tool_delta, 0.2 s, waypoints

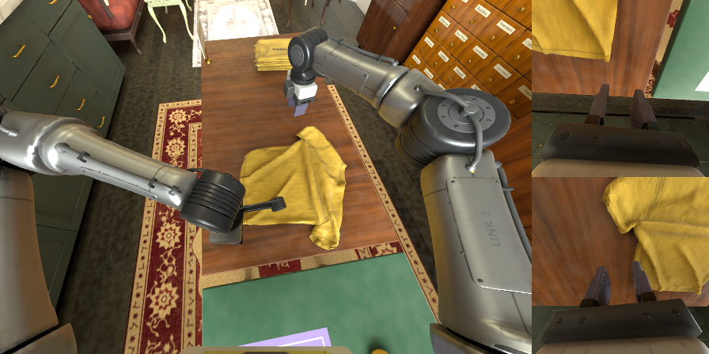R 100 421 460, -1 100 1, 33 1 -94, 35. L -73 421 79, 0 100 0, 5 0 -100, 35. Base. Head 0 64. Camera 574, 0 90 44, 100 0 0

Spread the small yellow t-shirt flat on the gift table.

R494501499500500501500 L477493499501500498500 B500500500
